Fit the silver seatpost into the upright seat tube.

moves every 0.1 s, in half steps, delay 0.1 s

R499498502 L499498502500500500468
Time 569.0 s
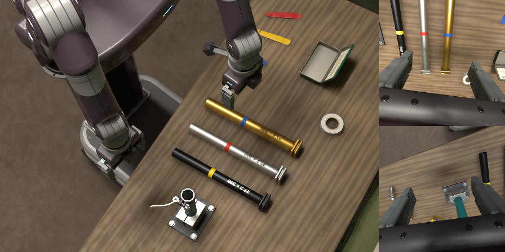C567 R440852375500600500564500577094e426731400 L511850420500600500565500576094e492736456

L502506494
L509518482498498499500
L514532468496496495500
L520542457495494494500
L522554451495494494500
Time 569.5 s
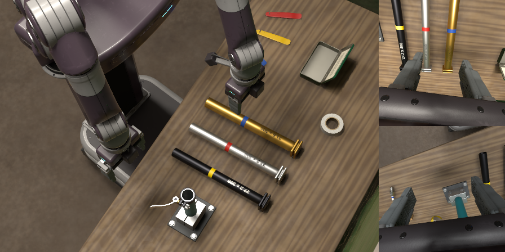C567 R440852374500600500564500577094e426731400 L514856413502600499563500578062e494743451

L524564445495494494500
L526574447493492492500
L523578450493492492500
L521580456493492492500
L518578463492494491500
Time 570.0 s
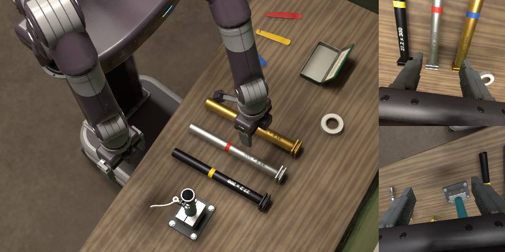C567 R440852374500600500564500577094e425731400 L520874400507600496558499582062e498759441

L515572471493494492500
L510562477494494495500
L507548485494496495500
L504534491
L502520497497498498500
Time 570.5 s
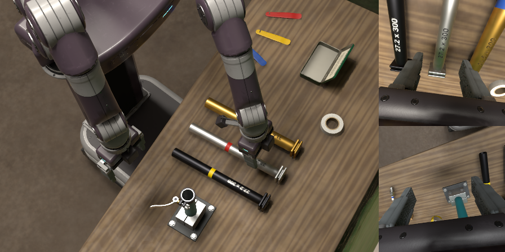C567 R440852374500600500564500577094e425731400 L523891393513599492554500584062e499777435

hold
L502500501
hold
hold
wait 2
L499496504
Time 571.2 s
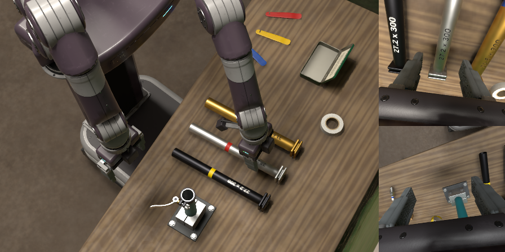C567 R440852374500600500564500577094e425731400 L523893392513599491553500585062e499780434

hold
hold
L500502503
L503520502
L506540499
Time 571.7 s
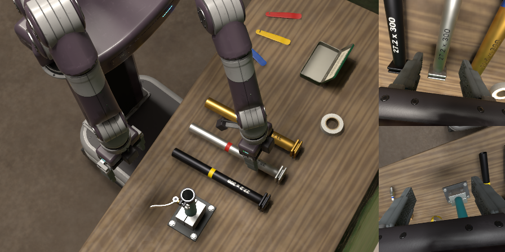C567 R440852374500600500564500577094e425731400 L523895392513599491553500585062e499782434

L508552499
L510554497
L506544499
L503528500
R499498504 L502512501
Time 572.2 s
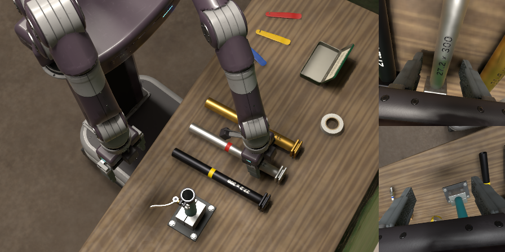C567 R440852374500600500564500577094e425731400 L525907391513599492553500585062e500795434

hold
hold
L499498502500500500460
L499498502500500500460
L499498502500500500460
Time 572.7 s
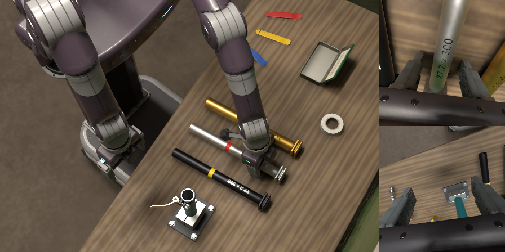C567 R440852374500600500564500577094e425731400 L525908391513599492553500585030e500795434

L500498503500500500470
hold
hold
L499482502
L500464500498500499500
L498442499494502498500
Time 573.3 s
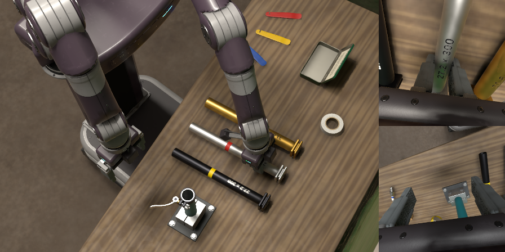C567 R440852374500600500564500577094e425731400 L525906391514599491553500585027e500792434

L497426498488502496500
L496412495479502494500
L496404492472506494500
L493400490468510493500
L490398487468512493500
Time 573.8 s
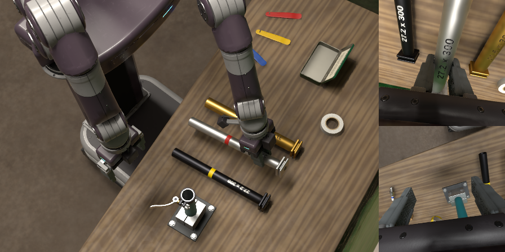C567 R440852374500600500564500577094e425731400 L525885389518594472557513581027e498770440

L486404489473512489500
L486412492475512486500
L486414489475514483500
L485410486475516481500
L487424487481514483500
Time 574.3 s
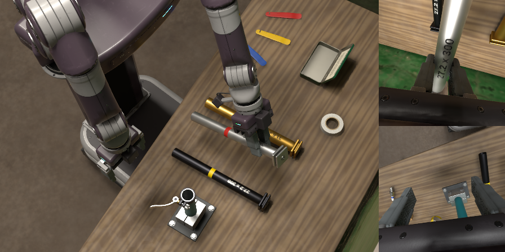C567 R440852375500600500564500577094e425731400 L522862386524583449567524570027e489763457

L490450493487510487500
L494470495490506493500
L494474495494504495500
L494472495494504495500
L494470498493504492500
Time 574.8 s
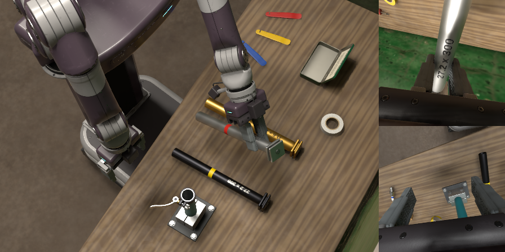C567 R440852374500600500564500577094e426731400 L520849383527572436576524560027e482763470

L494472498493506492500
L489460494489508489500
Re500500500 L483436487482510481500e487464510
Re504496495 L475420483478512476500e488446503
Re504496495 L477412480473514472500e489446501
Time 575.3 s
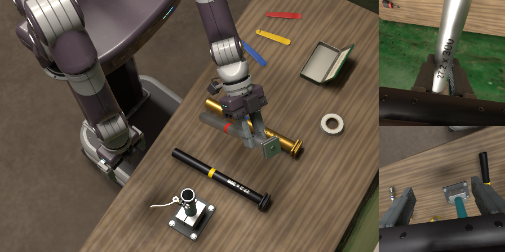C567 R440851374500600499564500577094e425731400 L517836380529561426583522551027e480756473

L472424481475516476500
L470422477474518478500
L467426477474518478500
L464432478475520481500
L461436478475522483500
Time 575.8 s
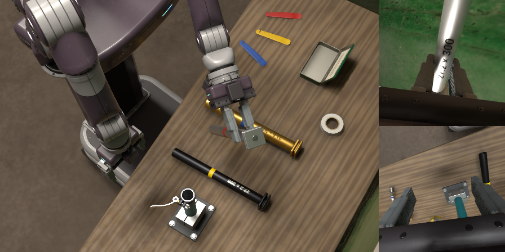C567 R440852374500600500564500577094e425731400 L510818374528537411593513535027e477752476

L460440477473522487500
L458448476471522488500
L458454476471524488500
L454458475473526489500
L448462473475528493500
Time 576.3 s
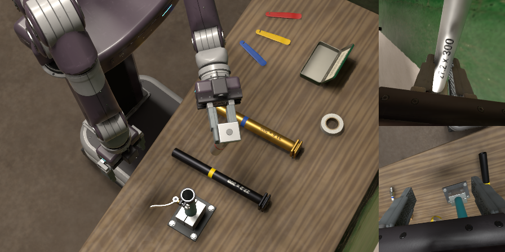C567 R440852374500600500564500577094e425731400 L498802367510507401599505510027e477755475

L442470471476528495500
L439478468480528497500
L440488469484526498500
L443496469490522497500
L453504476494516498500
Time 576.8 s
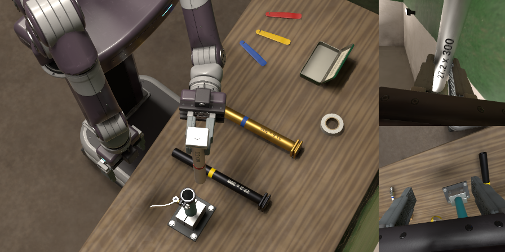C567 R440852374500600500564500577094e425731400 L482797358485489402599501485027e477761466

L465506483496510499500
L478504493
Le508462456
hold
L500498503
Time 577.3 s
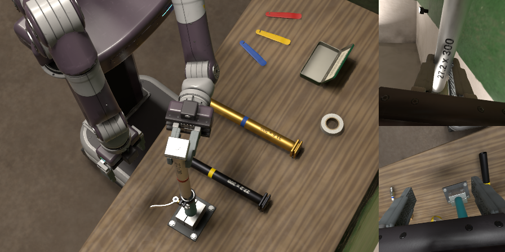C567 R440852374500600500564500577094e425731400 L475798354479487403598500479027e476763463

hold
L502502504
L505510506
L504514508e504508491
Re500498500 L501516506e507504485
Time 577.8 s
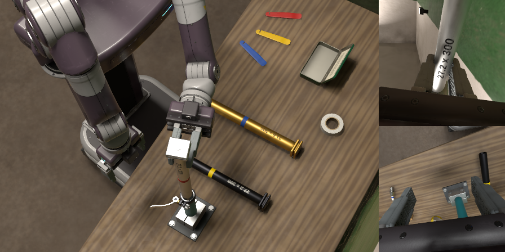C567 R440852374500600500564500577094e425731400 L476800354479487403598500479027e477764462

L499516504e504504485
Re499500502 L500510503e504502488
Re498500503 L499506504e504500488
L499506504e503502490
L499506504e500504493
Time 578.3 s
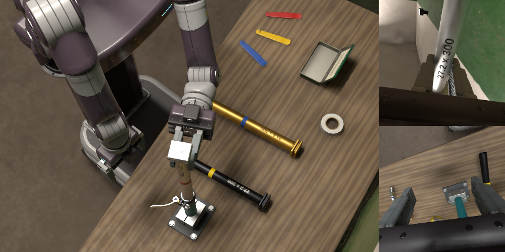C567 R440852374500600500564500577094e425731400 L476804354479486403598500479027e478764459

Le505502494
hold
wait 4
L499496504
hold
hold
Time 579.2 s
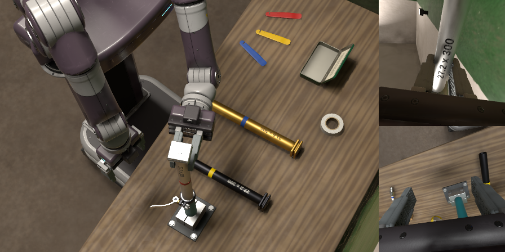C567 R440852374500600500564500577094e425731400 L476804354479486403598500479027e478764459

Re496504509 L499508504
L499522504
L499536504
L500546503
L500564503
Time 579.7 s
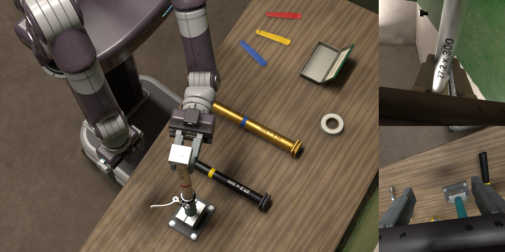C567 R440852375500600500564500577094e425732402 L476811354479486403598500479027e478768458

L499572504
L499578504
L501582506
L501582506500500500500
L501580506
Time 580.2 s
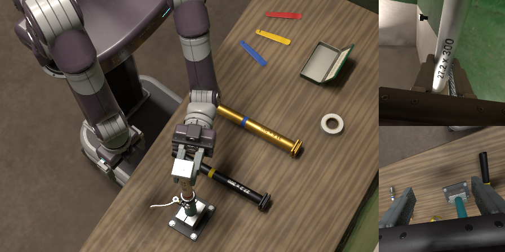C567 R440852374500600500564500577094e425732402 L476832354479486403598500478027e480783451

L501570506
L501558506
L501542506
L501530506
L501518506
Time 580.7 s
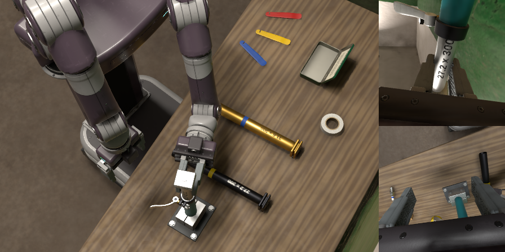C567 R440852374500600500564500577094e425732402 L476849354479486403598500478027e480800448

L501510506
L501504506
L501500506
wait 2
L501500506500500500530
hold
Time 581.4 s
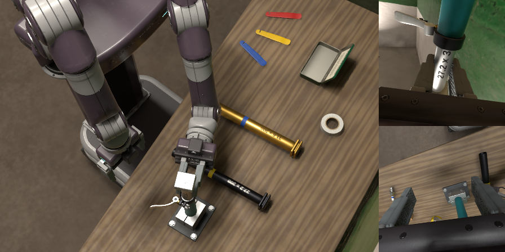C567 R440852374500600500564500577094e425732402 L476851354479486403598500479027e481802447

hold
hold
L500490513500500500537
L504474531
L509456547
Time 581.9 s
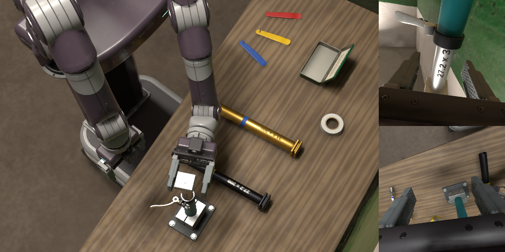C567 R440852374500600500564500577094e425732401 L476850355479486403598500479086e481801448

L512444560
Re499500502 L511444561e511432526
L510450553
L506464535
L502482517
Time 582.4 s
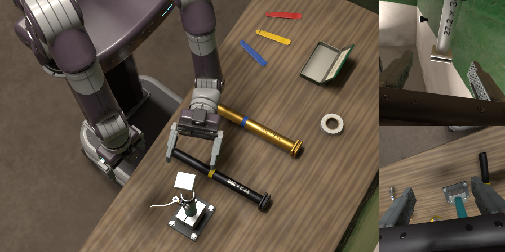C567 R440852375500600500564500577094e425732401 L480837370479487403598500479094e483783456

hold
hold
hold
hold
L500498503
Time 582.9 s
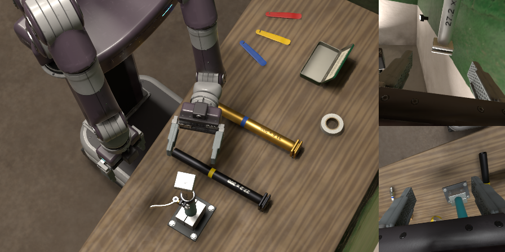C567 R440852374500600500564500577094e425732402 L480836371479486403598500479094e483783456

hold
hold
hold
hold
hold
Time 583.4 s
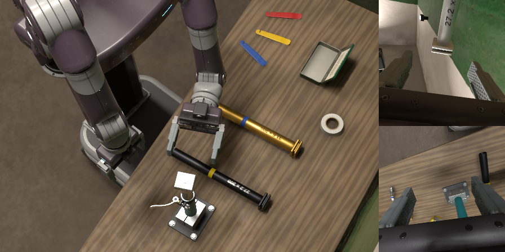C567 R440852374500600500564500577094e425732402 L480836371479486403598500479094e483783456

done
